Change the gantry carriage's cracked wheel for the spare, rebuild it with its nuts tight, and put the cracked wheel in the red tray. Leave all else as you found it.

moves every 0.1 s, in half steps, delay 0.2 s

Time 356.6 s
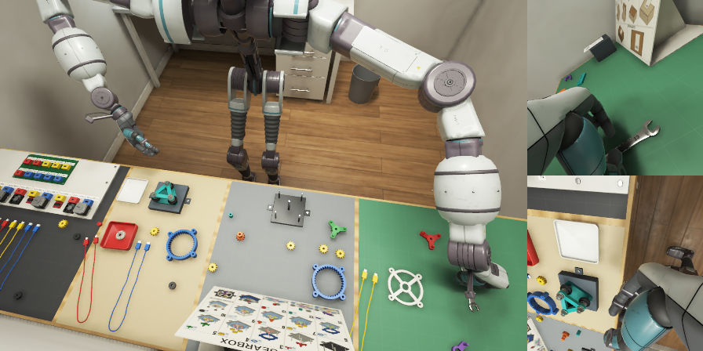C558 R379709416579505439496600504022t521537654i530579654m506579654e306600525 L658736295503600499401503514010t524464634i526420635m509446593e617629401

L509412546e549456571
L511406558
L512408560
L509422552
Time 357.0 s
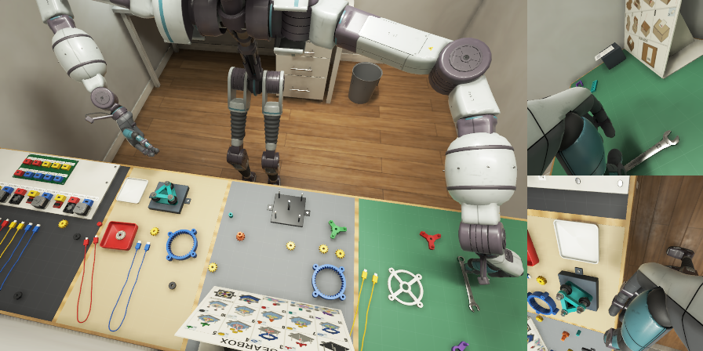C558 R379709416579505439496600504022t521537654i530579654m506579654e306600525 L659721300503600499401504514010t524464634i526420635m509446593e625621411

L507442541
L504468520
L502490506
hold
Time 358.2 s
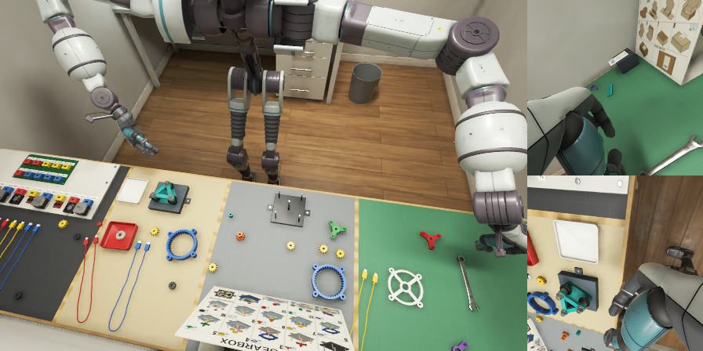C558 R379709417579505439496600504022t521537654i530579654m506579654e306600525 L662703312503600499401503514010t524464634i526420635m509446593e635618428

hold
hold
hold
hold
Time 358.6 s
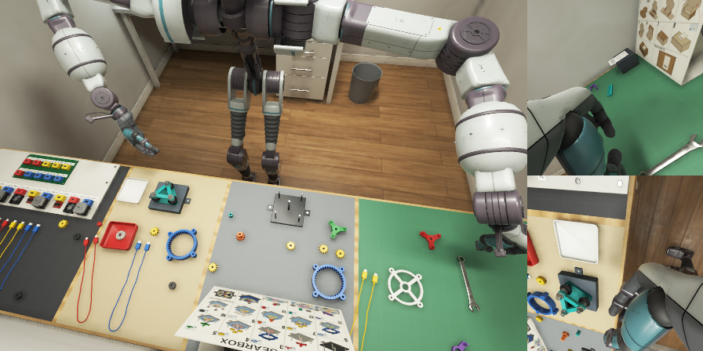C558 R379709417579505439496600504022t521537654i530579654m506579654e306600525 L662703312503600499401503514010t524464634i526420635m509446593e635618428

hold
hold
hold
hold
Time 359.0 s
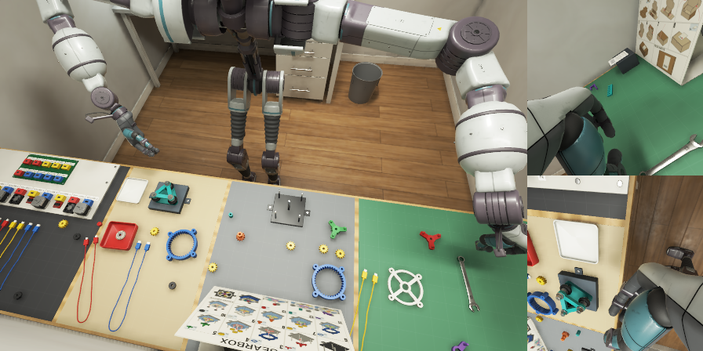C558 R379709417579505439496600504022t521537654i530579654m506579654e306600525 L662703312503600499401503514010t524464634i526420635m509446593e635618428

done
